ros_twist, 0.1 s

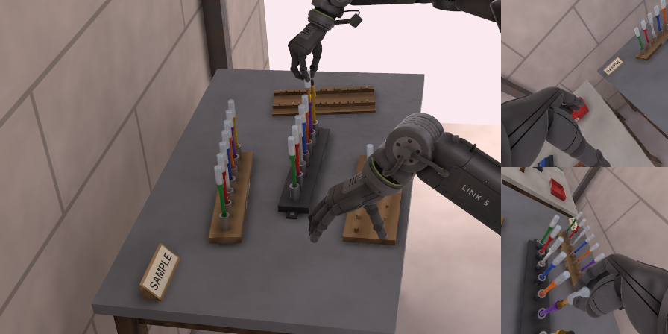R 552 -256 1009, 3 2 -100, 66 75 4, 6, tips 13 28 104, 21 45 105, 5 48 105, -9 36 47, -18 35 43. L 363 437 1117, 0 0 -100, -100 0 0, 81, tips 13 10 103, 18 -89 104, 3 -90 105, -11 -90 102, -24 -88 86. Base. Camera 217 1435 1929, 23 -80 -56, -97 -22 -9

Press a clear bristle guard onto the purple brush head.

right_twist: {linear: {x: -0.001, y: -0.002, z: -0.056}, angular: {x: 0.00, y: 0.00, z: 0.00}}
right_gripper: {position: 0.000}
right_thumb: {thumb_x: 0.000, thumb_y: 0.000, thumb_z: 0.000}
right_index: {index_x: 0.000, index_y: 0.000, index_z: 0.000}
right_middle: {middle_x: 0.000, middle_y: 0.000, middle_z: 0.000}
right_ring: {ring_x: 0.000, ring_y: 0.000, ring_z: 0.000}
right_little: {little_x: 0.000, little_y: 0.000, little_z: 0.000}
left_twist: {linear: {x: 0.000, y: 0.000, z: 0.000}, angular: {x: 0.00, y: 0.00, z: 0.00}}
left_gripper: {position: 0.081}
left_thumb: {thumb_x: 0.000, thumb_y: 0.000, thumb_z: 0.000}
left_index: {index_x: 0.000, index_y: 0.000, index_z: 0.000}
left_middle: {middle_x: 0.000, middle_y: 0.000, middle_z: 0.000}
left_ring: {ring_x: 0.000, ring_y: 0.000, ring_z: 0.000}
left_little: {little_x: 0.000, little_y: 0.000, little_z: 0.000}
cmd_vel: {linear: {x: 0.000, y: 0.000}, angular: {z: 0.00}}
